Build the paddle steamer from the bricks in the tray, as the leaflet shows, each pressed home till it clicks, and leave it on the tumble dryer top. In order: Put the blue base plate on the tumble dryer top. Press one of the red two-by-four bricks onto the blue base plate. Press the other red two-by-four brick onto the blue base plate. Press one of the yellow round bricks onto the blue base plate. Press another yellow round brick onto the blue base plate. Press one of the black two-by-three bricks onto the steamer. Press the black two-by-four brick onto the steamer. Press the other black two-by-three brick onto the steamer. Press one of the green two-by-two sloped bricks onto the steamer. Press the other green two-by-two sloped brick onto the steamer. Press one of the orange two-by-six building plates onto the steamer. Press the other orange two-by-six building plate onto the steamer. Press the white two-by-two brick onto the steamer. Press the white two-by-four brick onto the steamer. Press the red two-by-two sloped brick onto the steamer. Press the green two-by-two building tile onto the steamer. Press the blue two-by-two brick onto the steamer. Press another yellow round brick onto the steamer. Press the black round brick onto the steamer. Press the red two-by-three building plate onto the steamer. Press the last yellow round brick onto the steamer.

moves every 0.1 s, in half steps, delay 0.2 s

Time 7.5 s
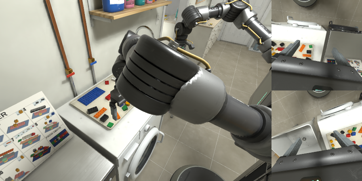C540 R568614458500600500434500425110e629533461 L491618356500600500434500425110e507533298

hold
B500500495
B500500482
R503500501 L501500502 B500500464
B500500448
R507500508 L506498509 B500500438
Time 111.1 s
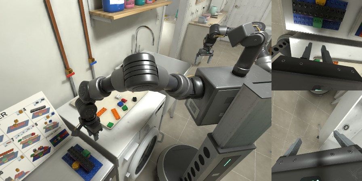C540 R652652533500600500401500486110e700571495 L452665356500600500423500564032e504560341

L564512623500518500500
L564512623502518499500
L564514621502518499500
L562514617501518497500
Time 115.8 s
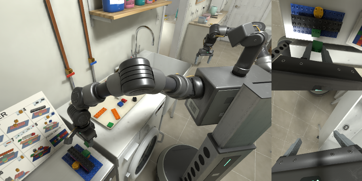C540 R652652533500600500401500486110e700571495 L444667343500600501422500563030e501564341

L468508448498492501500
L482516471
L493514488
L499508496
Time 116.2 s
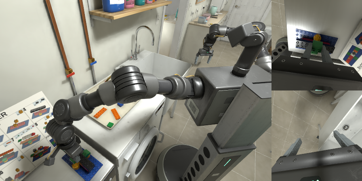C540 R652652533500600500401500486110e700571495 L435667327500600501418500557030e495572341

hold
L501500502
hold
hold
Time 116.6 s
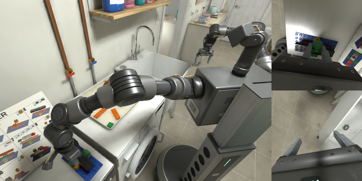C540 R652652533500600500401500486110e700571495 L434669324500600501418500557030e494574341

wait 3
L501502502
L501506504498498501500
L501516504
L503524501
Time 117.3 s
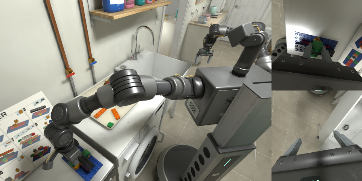C540 R652652533500600500401500486110e700571495 L434670325500600500417500556030e494574341

L503524501
L501518502
L503512501
L503510501
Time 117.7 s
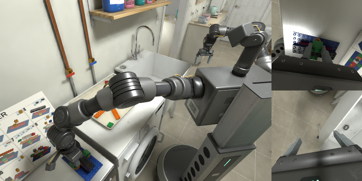C540 R652652533500600500401500486110e700571495 L434674325500600500417500556030e493576340

L500510500
L500510500
L500512500
L500516500
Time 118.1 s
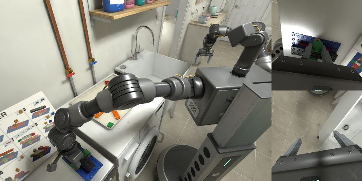C540 R652652533500600500401500486110e700571495 L434676325500600500417500556030e493578340

L500520500
L500524500501500497500
hold
hold
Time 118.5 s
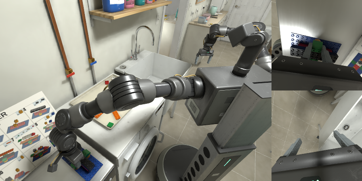C540 R652652533500600500401500486110e700571495 L434677325499600500417499556030e493579339

hold
L500510500
L501502502501500497510
L501500502501500497508
hold
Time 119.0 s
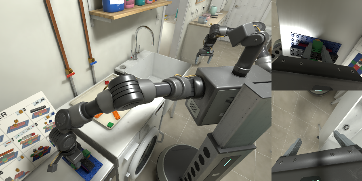C540 R652652533500600500401500486110e700571495 L434677325499600500417500556030e492579340

hold
L502492499
L500466500
L502440506500498500500
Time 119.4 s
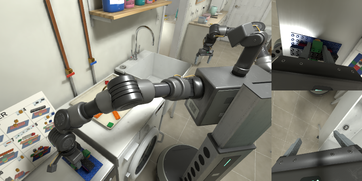C540 R652652533500600500401500486110e700571495 L434677325501600500417501556038e492579340

L522446543500484500500
L542470584500468500500
L554490608500458500500
L556502613500456500492
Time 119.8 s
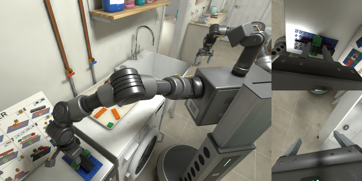C540 R651652533500600500401500486110e700571495 L434669326500600500416501554038e495572341

L557508615500456500500
L557508615500454500500
L558508617502454499500
L558510619502454499500
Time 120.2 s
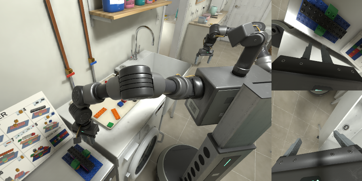C540 R652652533500600500401500486110e700571495 L447668352500600499403500524030e501567337

L558510617502456499500
L555510616502456499500
L553510610502456499500
L552510602499460498500
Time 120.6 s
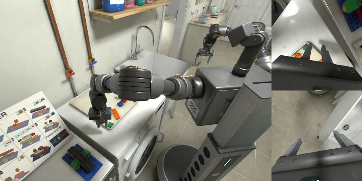C540 R652652533500600500401500486110e700571495 L460670376499600500400499491030e499569339

L544508588501466497500
L536510574502472499500
L525514550502480499500
L515520526500488500500
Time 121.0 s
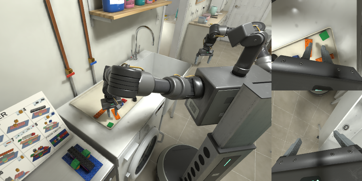C540 R652652533500600500401500486110e700571495 L470671397500600499407500463030e491572348

L506516510
L501508504
hold
hold
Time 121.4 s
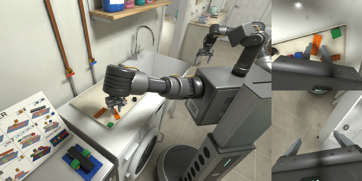C540 R652652533500600500401500486110e700571495 L474675404500600499411499453030e486575352

hold
L501518502
L501534502
L500536500
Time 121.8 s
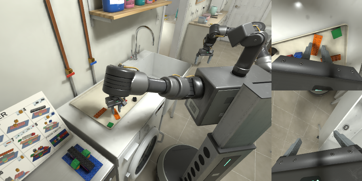C540 R652652533500600500401500486110e700571495 L474675405500600500411500454030e486575353

L500524500
L500512500
hold
hold
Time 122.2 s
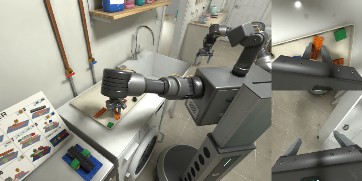C540 R652652533500600500401500486110e700571495 L474682405500600500411500454030e483579354

L500500500502500499469
hold
L500498500500500500500
hold
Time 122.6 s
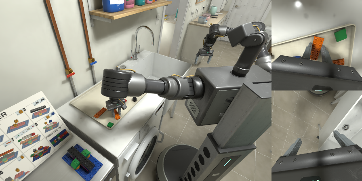C540 R652652533500600500401500486110e700571495 L474682405500600500411500454030e483579354

hold
hold
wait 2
L500464500
L497432493500498500500
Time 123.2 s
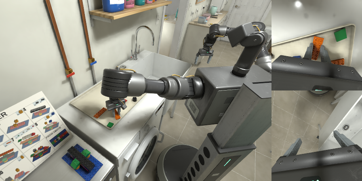C540 R652652533500600500401500486110e700571495 L474682405500600500411500454024e483579354

L476434456500492500500
L453458415500484500500
L434476389500478500500
L430488384500476500500
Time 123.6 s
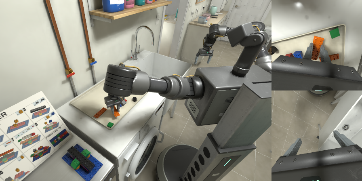C540 R652652533500600500401500486110e700571495 L472672402500600500412500452024e489573350

L429492382500476500500
L431490383498476501500
L431490383498476501500
L432490385498476501500
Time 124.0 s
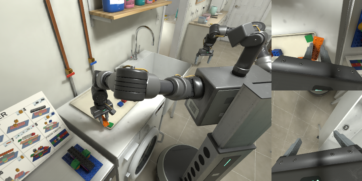C540 R652652533500600500401500486110e700571495 L457669378500600501422501438024e498570340

L430492386498476501500
L433496391498478501500
L443498406498482501500
L454500424498484501500
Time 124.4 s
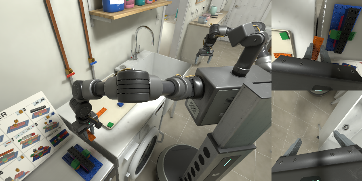C540 R652652533500600500401500486110e700571495 L443666354500600501434501425024e498571338

L468508448498488501500
L482518471
L491516488500498500500
hold
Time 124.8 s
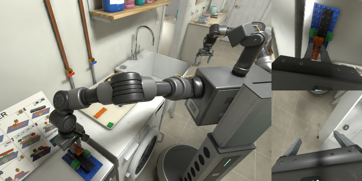C540 R652652533500600500401500486110e700571495 L433667337501600500443500418024e493575340

L500500500
hold
hold
hold
hold
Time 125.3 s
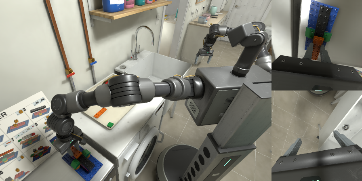C540 R652652533500600500401500486110e700571495 L431669335500600500444500417024e492577341

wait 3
L500502500
L500506500501500502500
L501508502
L502506499
L502508499
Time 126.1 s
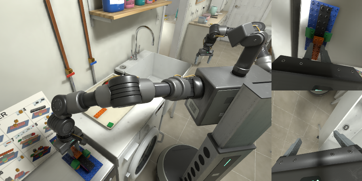C540 R652652533500600500401500486110e700571495 L431669336500600500444500417024e492578340

L500510500
L501516502
L500524500
L500534500
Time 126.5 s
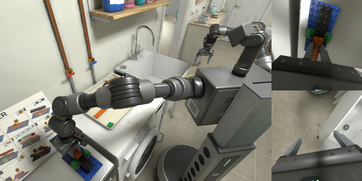C540 R652652533500600500401500486110e700571495 L432671336500600500444500417024e492579340

L498540501
L498540501
hold
hold
